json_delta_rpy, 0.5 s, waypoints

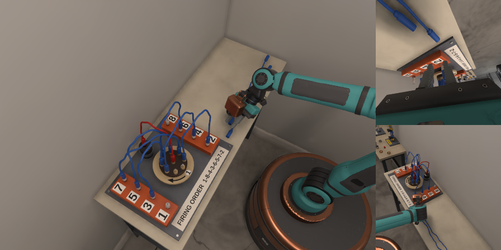R 533 -95 104, 43 43 -79, -71 71 1, 24. Camera 625 523 1014, 8 -53 -84, -98 -17 2

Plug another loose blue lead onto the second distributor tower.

{"arm": {"position": {"x": -8.9, "y": -8.0, "z": -38.3}, "rotation": {"roll": 8.7, "pitch": -8.9, "yaw": 23.2}}}
